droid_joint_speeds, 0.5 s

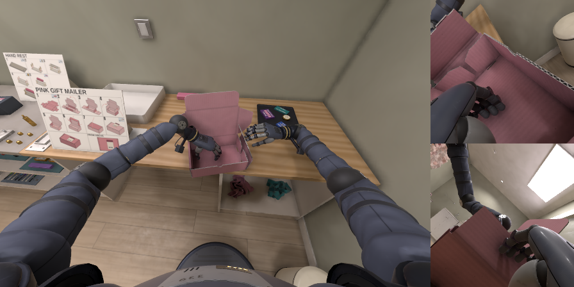R joints 52 30 -48 39 145 -96 -113, 570 -168 885, 0 83 -56, -21 55 81, 65, tips 15 7 124, 21 86 125, 5 88 126, -13 87 122, -28 89 109. L joints 56 26 -64 82 86 -68 -50, 529 35 817, 1 -1 -100, 5 100 -1, 68, tips 16 -2 124, 20 -85 125, 4 -85 125, -12 -88 122, -27 -90 109. Torso joints 666. Base. Head 0 49. Camera 125 0 1375, 66 0 -75, 0 -100 0

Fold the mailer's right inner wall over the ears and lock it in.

[-0.09, 0.02, 0.06, 0.48, -0.20, 0.34, 0.25, 0.32, 0.000, 0.000, 0.000, 0.000, 0.000, 0.000, -0.002, -0.002, 0.000, 0.000, 0.000, 0.000, 0.000, 0.000, 0.000, 0.00, 0.00, 0.00, 0.00, 0.00, 0.00, 0.00, 0.33, 0.000, 0.000, 0.000, 0.000, 0.000, 0.000, 0.000, 0.000, 0.000, 0.000, 0.000, 0.000, 0.000, 0.000, 0.000, 0.000, 0.000, 0.000, 0.000, 0.00, 0.00]
